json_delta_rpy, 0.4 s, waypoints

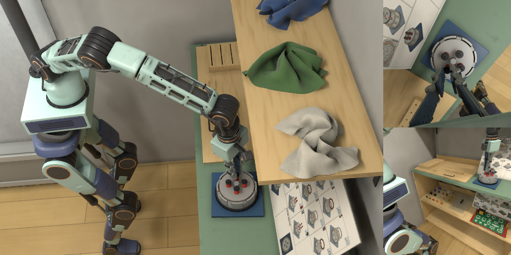R 560 -354 963, 8 0 -100, -71 -70 -6, 15. Base. Camera 476 -1106 2109, -2 63 -77, 99 -8 -9

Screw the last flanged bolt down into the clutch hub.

{"arm": {"position": {"x": -0.1, "y": -0.2, "z": -0.7}, "grip": 0.00}, "base": {"forward": -0.2, "left": 0.0, "turn_left": 0.0}}
